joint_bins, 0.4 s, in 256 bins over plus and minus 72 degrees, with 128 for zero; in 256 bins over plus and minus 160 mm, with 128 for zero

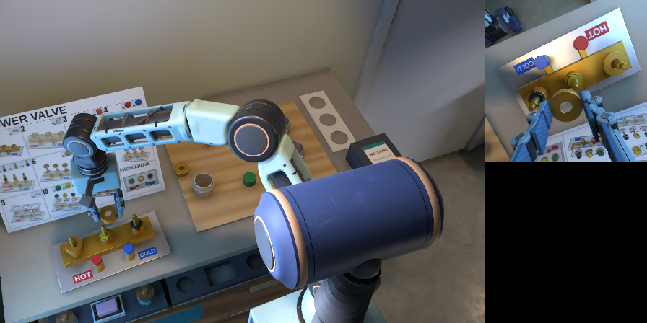R joints -20 40 37 79 -25 69 -112, 441 393 142, 0 0 -100, 14 99 0, 42. Torso joints 348. Base. Camera -262 390 1193, 55 -27 -79, -39 -92 5

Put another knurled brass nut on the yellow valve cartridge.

125 132 129 129 123 124 120 59 128 128 128 128
